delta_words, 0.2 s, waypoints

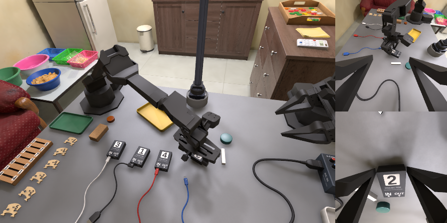R 68 549 348, 14 98 13, -75 2 66, 56. L 250 323 289, -79 59 19, 22 -3 98, 66. Camera 563, -5 68 73, 100 7 0

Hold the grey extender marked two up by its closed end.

R right 2 up 4 away 3 tipaway 4 ccw 1 tipright 3 close 1 L tipaway 0
